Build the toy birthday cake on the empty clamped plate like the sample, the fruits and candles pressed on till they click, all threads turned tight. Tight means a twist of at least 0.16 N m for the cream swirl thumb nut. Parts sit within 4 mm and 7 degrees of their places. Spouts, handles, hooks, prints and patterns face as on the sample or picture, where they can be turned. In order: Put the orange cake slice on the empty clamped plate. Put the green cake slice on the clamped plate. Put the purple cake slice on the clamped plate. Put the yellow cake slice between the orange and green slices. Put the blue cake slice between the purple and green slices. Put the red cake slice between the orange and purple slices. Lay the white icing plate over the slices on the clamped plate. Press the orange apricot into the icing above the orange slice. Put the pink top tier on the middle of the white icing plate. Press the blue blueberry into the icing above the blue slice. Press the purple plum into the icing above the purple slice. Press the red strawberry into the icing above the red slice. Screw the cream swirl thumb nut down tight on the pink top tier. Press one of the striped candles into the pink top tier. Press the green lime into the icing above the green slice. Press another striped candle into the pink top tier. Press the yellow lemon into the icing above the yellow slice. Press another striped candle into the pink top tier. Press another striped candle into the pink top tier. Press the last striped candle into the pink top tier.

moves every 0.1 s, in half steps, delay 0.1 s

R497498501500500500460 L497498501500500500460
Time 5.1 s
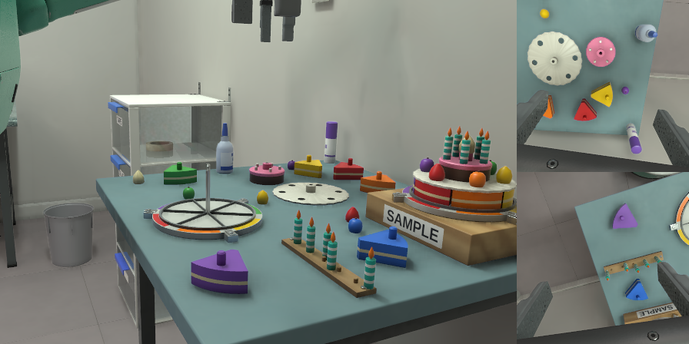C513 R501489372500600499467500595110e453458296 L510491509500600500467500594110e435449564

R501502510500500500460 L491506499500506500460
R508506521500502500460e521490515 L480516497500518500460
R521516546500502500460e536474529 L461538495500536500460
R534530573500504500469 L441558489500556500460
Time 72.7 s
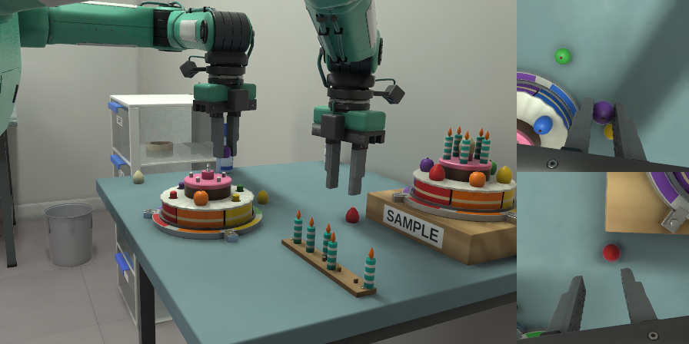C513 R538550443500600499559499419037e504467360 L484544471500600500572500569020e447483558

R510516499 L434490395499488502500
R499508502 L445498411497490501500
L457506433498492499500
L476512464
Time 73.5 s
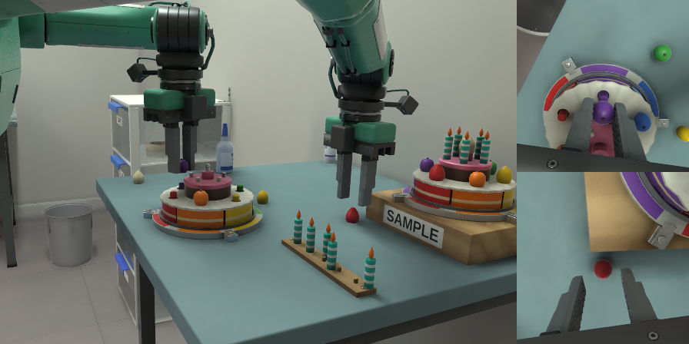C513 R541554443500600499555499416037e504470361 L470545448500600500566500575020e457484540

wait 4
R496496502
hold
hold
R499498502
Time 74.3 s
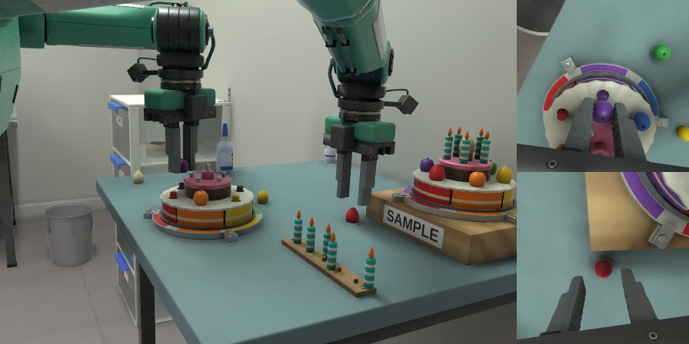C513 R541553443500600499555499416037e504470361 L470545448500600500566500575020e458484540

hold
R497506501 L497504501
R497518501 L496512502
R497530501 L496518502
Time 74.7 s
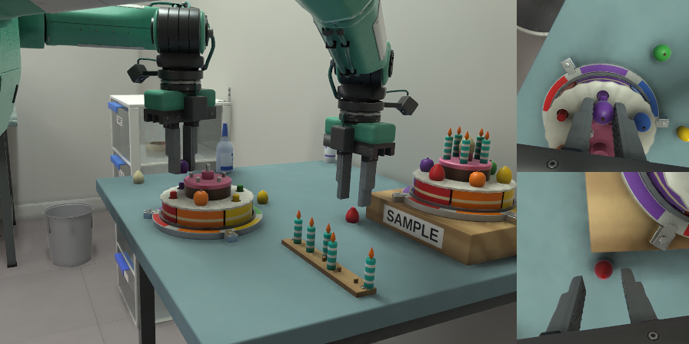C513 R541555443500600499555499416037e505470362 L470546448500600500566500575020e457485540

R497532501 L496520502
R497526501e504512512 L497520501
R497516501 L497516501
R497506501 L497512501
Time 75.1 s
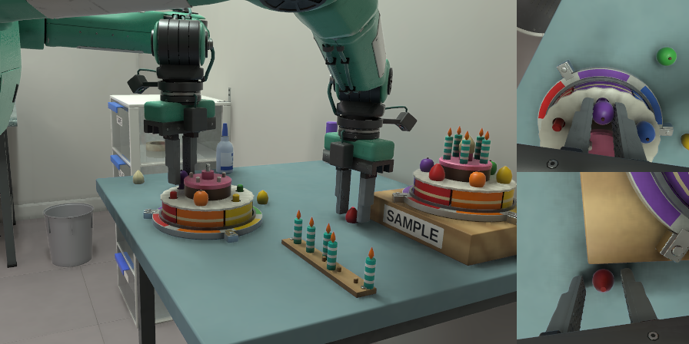C513 R541561443500600499555499416037e505473363 L470550448500600500566500575020e457487540

R497502501 L497510501
L497510501
L497510501
L497512501
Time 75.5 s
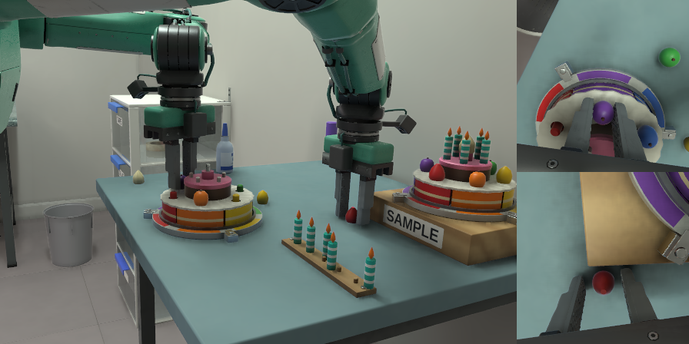C513 R541561443500600499555499416037e505473363 L470552448500600500566500575020e457488540

hold
hold
L497506501
R499498502498500499462 L497500501500500500510
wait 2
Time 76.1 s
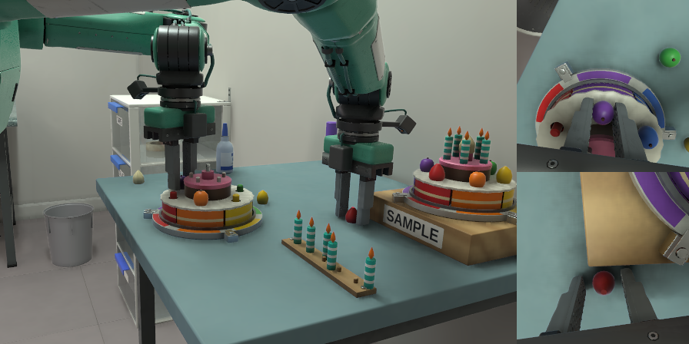C513 R541562443501600499555499416037e505473363 L470552448500600500566500575030e457488539

hold
R496494500 L496494502
R494484499 L498482503
R488468500 L494466510500496500500
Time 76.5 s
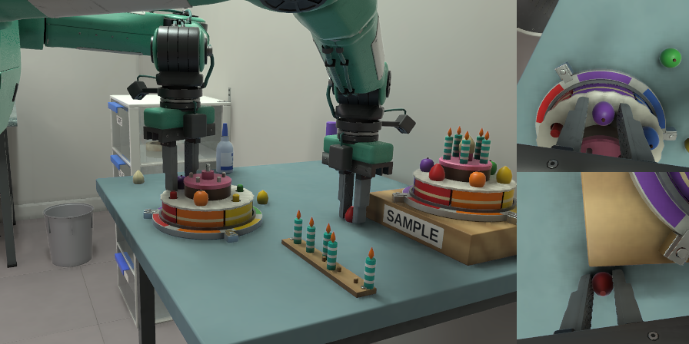C513 R541561443501600499555498416020e505473363 L470552448500600500566500575030e457488540

R464448497 L479458529500486500500e486474534
R434432492e495482485 L464458553500474500500e472474556
R408432489e484456462 L448478580500460500500e455486583
R393440487502502501500e482450465 L436500599500450500509
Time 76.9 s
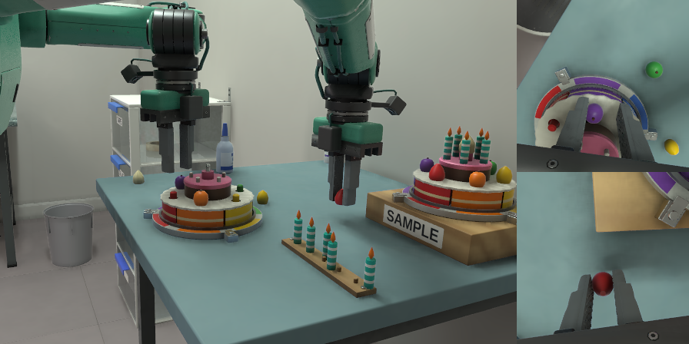C513 R534552442501600499555498416020e504468359 L466544454500600500558500581030e455484546

R385448487 L432514609500446500500
R382456485499502502500 L432520609500448500500
R380460484 L432522606501448503500
R380464484499502502500 L435524601501450503500
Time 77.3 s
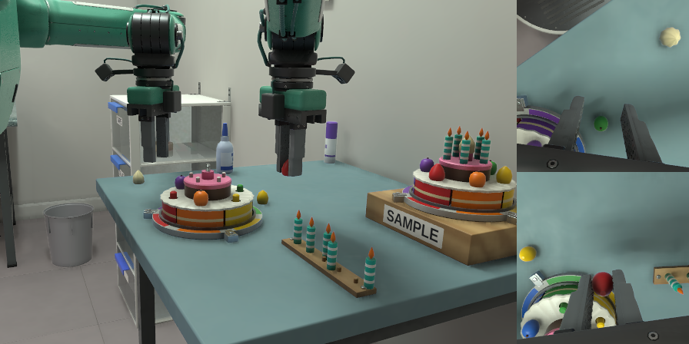C513 R511541439501600499554499416020e500459351 L453546475500600499524501597039e440485567

R379470486e490474494 L445524584502458501500
R377478485499502502500e493472500 L458522563500468500500
R385494485 L476520535500482500500
R396514485499502502500 L490518513
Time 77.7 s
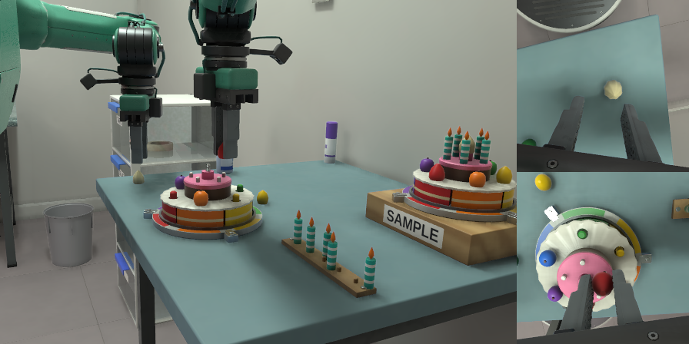C513 R486535436502600499553499415020e497453348 L442551493500600499494501600039e420488583

R426534489
R457544494
R480538497 L500500500
R491524499
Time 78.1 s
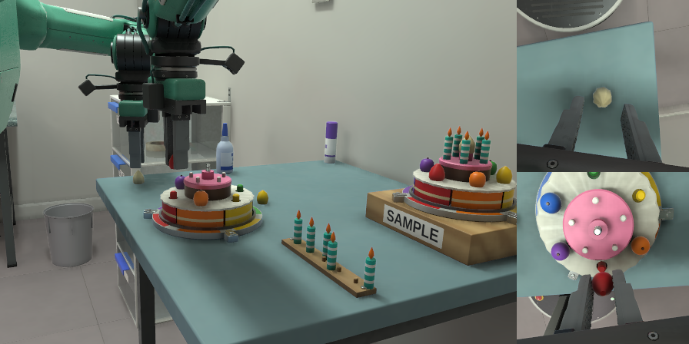C513 R471541434501600499552498415020e499455352 L441554495500600499491501600039e418490585

R497510501
hold
R498500499
hold
R498500499 L498500499
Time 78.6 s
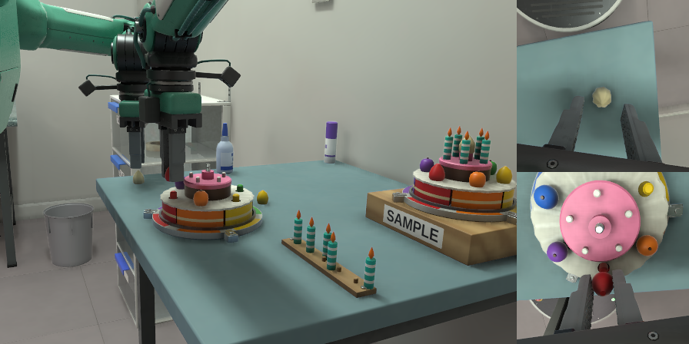C513 R470544434501600499552499415020e500457354 L441554495500600499491501600039e418490585

R500506500 L498512499
R501516498e502504504 L498526499
R499520497 L498534499
R498518499 L498532499
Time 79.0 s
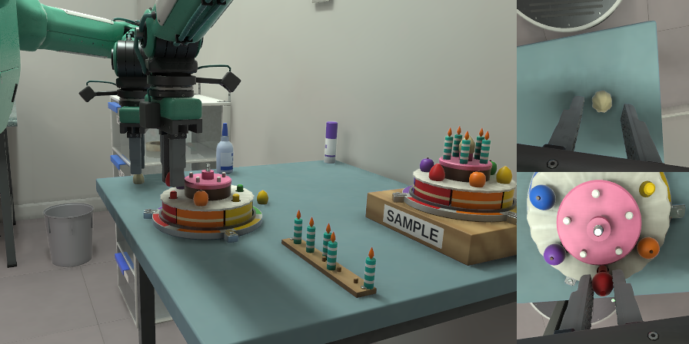C513 R470547434501600499552498415020e500458354 L441557495499600499491501600039e418492584

R497516501 L498524499e503506495
R498516499 L501514498e503500499
R498512499 Le501502498
R498510499 L498500499
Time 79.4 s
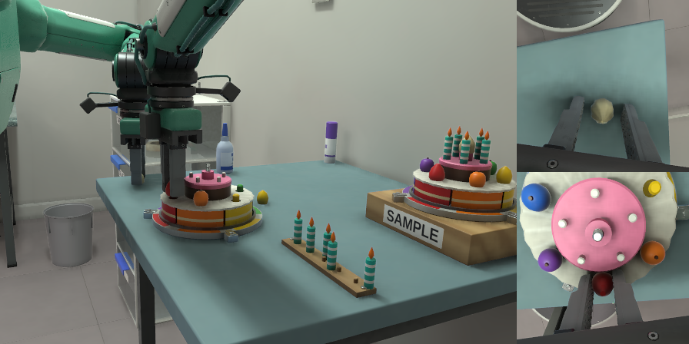C513 R470550434501600499552498415020e501460355 L441562495499600499491501600039e418494584

R500510500
R498512499
R498512499
hold
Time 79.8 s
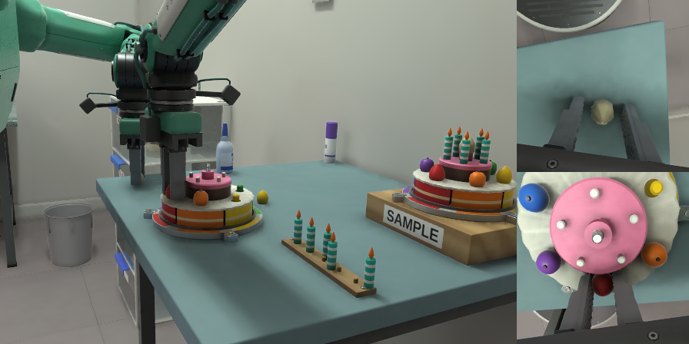C513 R470551434501600499552498415020e501460355 L441562495500600499491501600039e418494584

hold
hold
R498506499
R498500499500500500510 L498498499500500500461
R498498499
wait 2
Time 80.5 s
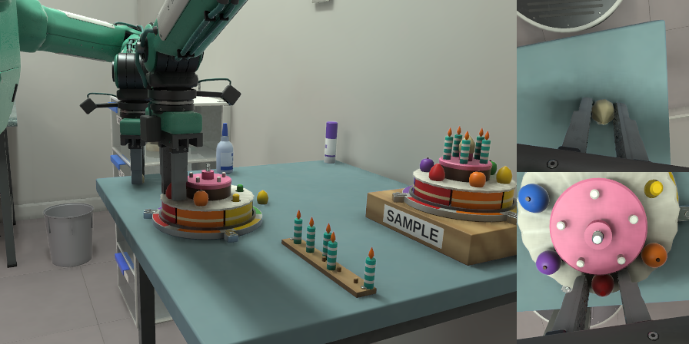C513 R470551434501600499552498415030e501461355 L441562495499600499491501600023e418494584

R498496499
R498484499
R498468499 L501498498500498500500
R502452497501498498500 L504486493500494500500
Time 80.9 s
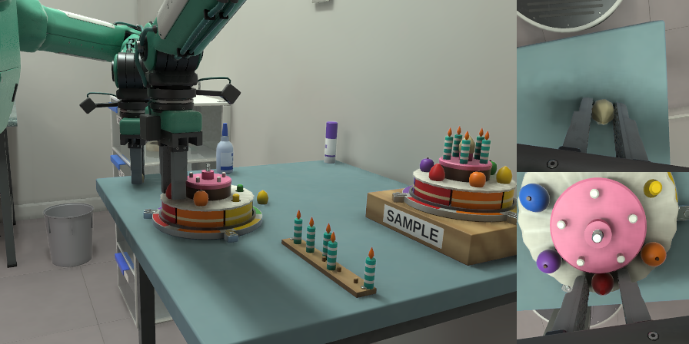C513 R470550434501600499552498415030e501460355 L441562495499600499491501600022e418494584

R512446489500492500500 L511472483500488500500
R537456471500478500500e475482442 L528460459500472500500
R563472452500464500500e467496416 L548452434500456500500
R584488437500454500500e462514406 L561450413502444501500
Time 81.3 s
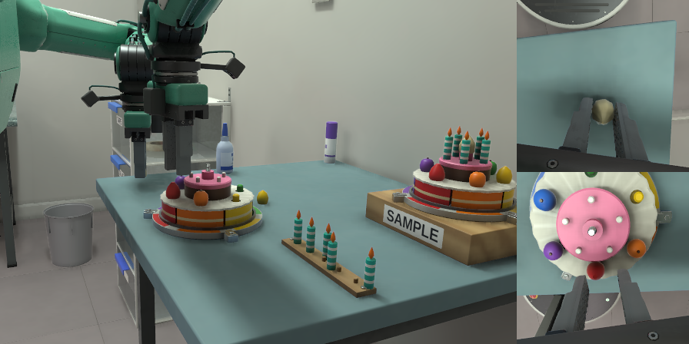C513 R473540432501600499558498419030e497455348 L444557491500600499480501598022e423493581

R594496429500450500496e459526406 L565448406500438500500
R596502430500446500500e460528416 L567450407501436498500
R593506431500446500500e463528430 L566452409501434498500
R593510431500444500500e467526444 L566454409498434499500
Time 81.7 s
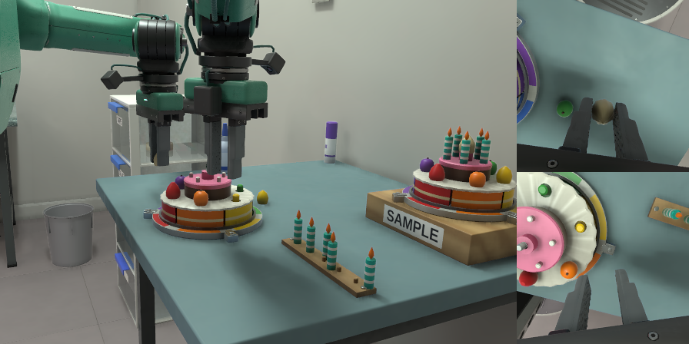C513 R492539418500600500583499444026e489459328 L458547472499600500441500581022e442489564

R596510430498444499500 L567454407498434499500
R593510433499446497500 L567458407498436499500
R587512436499450497500 L565462411499438497500
R571514447501458498500 L553476427501448498500
